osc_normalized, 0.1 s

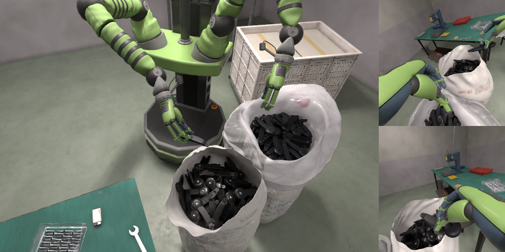R 635 304 856, -1 66 -75, 98 16 12, 19, tips 15 24 147, 22 55 142, 6 62 144. L 412 528 918, 1 -13 -99, -98 -21 1, 43, tips 15 -10 146, 23 -68 143, 6 -68 144. Camera 1173 529 1520, -63 -26 -73, -38 92 0

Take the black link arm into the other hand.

[-0.125, 0.088, 0.007, -0.003, -0.001, 0.069, 0.93, 0.000, 0.000, 0.000, 0.000, 0.000, 0.000, 0.000, 0.000, 0.000, 0.008, -0.025, -0.024, -0.013, 0.001, 0.036, 0.32, 0.000, -0.014, 0.008, -0.002, 0.011, -0.003, 0.000, 0.006, -0.001]
